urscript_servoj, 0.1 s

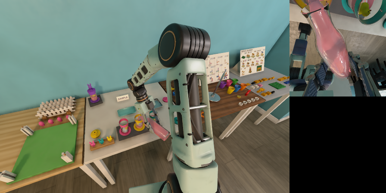R joints 5 35 21 108 -25 72 -8, 377 1 161, -42 -33 -85, 62 -79 0, 58. Torso joints 376. Base. Camera 3 122 740, 74 -12 -66, -16 -99 0
servoj([0.0882, 0.6182, 0.3603, 1.8811, -0.4366, 1.2495, -0.1417])
rq_move(148)
set_torso([0.376])
set_base([0.000, 0.000, 0.0000])

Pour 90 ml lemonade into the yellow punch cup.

servoj([0.0842, 0.6219, 0.3595, 1.8729, -0.4366, 1.2640, -0.1414])
rq_move(172)
set_base([0.000, 0.000, 0.0002])
